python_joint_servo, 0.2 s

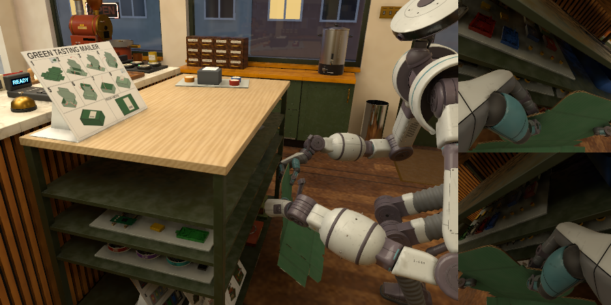R joints 32 34 -14 116 64 -49 43, 595 -97 524, -13 86 -49, 97 0 -25, 0, tips 20 46 153, 32 62 154, 6 66 155. L joints 31 34 -11 115 67 -50 40, 592 118 523, -12 -87 -48, -97 -1 25, 0, tips 21 -52 152, 29 -69 154, 6 -72 153. Torso joints 215. Base. Camera 469 1294 1240, 26 -88 -39, -96 -29 1
right.servo_j([0.563, 0.592, -0.245, 2.021, 1.121, -0.855, 0.746])
right.gripper.move(0.000)
right.move_thumb(0.020, 0.046, 0.153)
right.move_index(0.032, 0.062, 0.154)
right.move_middle(0.006, 0.066, 0.155)
left.servo_j([0.533, 0.598, -0.196, 2.015, 1.172, -0.864, 0.706])
left.gripper.move(0.000)
left.move_thumb(0.021, -0.052, 0.152)
left.move_index(0.029, -0.069, 0.154)
left.move_middle(0.006, -0.072, 0.153)
torso.move(0.215)
base.move(0.000, 0.000, 0.000)

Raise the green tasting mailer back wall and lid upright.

right.servo_j([0.557, 0.591, -0.254, 2.003, 1.127, -0.852, 0.738])
right.move_thumb(0.023, 0.071, 0.143)
right.move_index(0.029, 0.045, 0.146)
right.move_middle(0.006, 0.061, 0.152)
left.servo_j([0.529, 0.599, -0.207, 1.996, 1.179, -0.863, 0.703])
left.move_thumb(0.025, -0.075, 0.142)
left.move_index(0.029, -0.051, 0.147)
left.move_middle(0.006, -0.066, 0.151)
torso.move(0.240)
